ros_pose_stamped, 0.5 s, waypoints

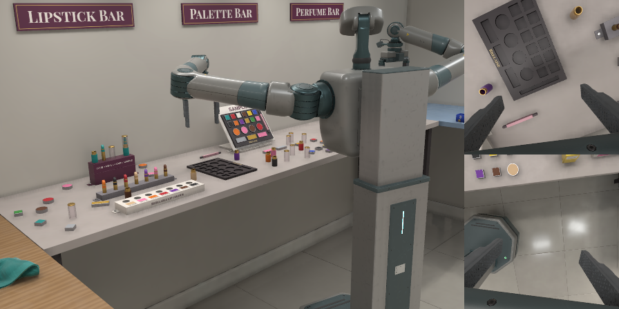R 380 -476 308, 0 0 -100, 0 -100 0, 128. L 633 383 202, 0 0 -100, 0 100 0, 128. Base. Camera -1315 1193 622, 87 -42 -26, -45 -89 -3
right_pose: {position: {x: 0.3799, y: -0.4757, z: 0.3081}, orientation: {x: -1.000, y: 0.000, z: 0.000, w: 0.000}}
right_gripper: {position: 0.1280}
left_pose: {position: {x: 0.6329, y: 0.3832, z: 0.2021}, orientation: {x: 0.001, y: -1.000, z: 0.000, w: 0.001}}
left_gripper: {position: 0.1280}
base: {forward: 0.0000, left: 0.0000, turn_left: 0.000}

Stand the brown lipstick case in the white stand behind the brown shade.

right_pose: {position: {x: 0.3814, y: -0.4762, z: 0.3074}, orientation: {x: -1.000, y: 0.000, z: 0.000, w: 0.000}}
left_pose: {position: {x: 0.6216, y: 0.4045, z: 0.1963}, orientation: {x: 0.040, y: -0.999, z: 0.000, w: 0.002}}
left_gripper: {position: 0.0880}
